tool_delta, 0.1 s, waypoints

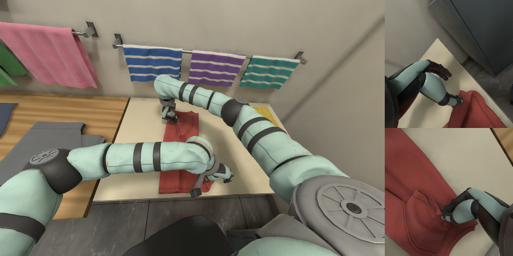R -31 492 431, 67 74 5, -74 67 -5, 0, tips 12 33 105, 18 41 105, 3 39 105. L 134 462 139, 0 100 0, -100 0 -7, 52, tips 13 -7 105, 18 -72 106, 4 -72 105. Base. Head -26 39. Camera 1265, 8 78 62, 99 -10 0

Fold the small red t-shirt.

R500500500500500500501t506533482i496478487m501490493 L496500504500499494484t500490500i500509500m500510500 B500500500 E503502
